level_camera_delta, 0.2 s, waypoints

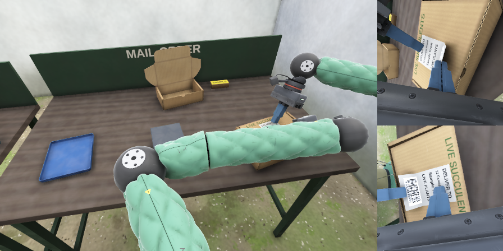R 319 489 565, -33 89 -30, -37 17 92, 0. L 334 489 480, -18 70 69, 26 71 -65, 0. Base. Camera 1416, -2 67 74, 100 3 0

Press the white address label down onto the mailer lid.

R501515500500500500501 L500501501500501500501 B500500500
